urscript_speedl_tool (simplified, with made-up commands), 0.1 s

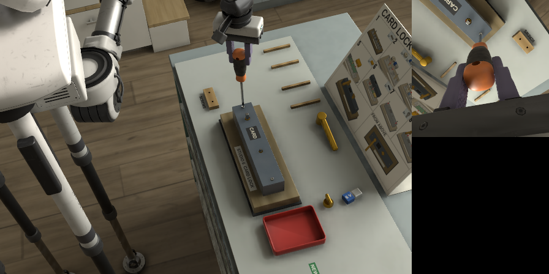R 0 884 980, 0 100 1, -95 0 31, 31. Base. Camera 2013, -7 77 64, 100 10 0

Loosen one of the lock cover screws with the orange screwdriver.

speedl(in_tool([0.001, 0.008, -0.001, 0.00, 0.02, 2.17]), a=5)
rq_move(202)
set_base([0.000, 0.000, 0.00])
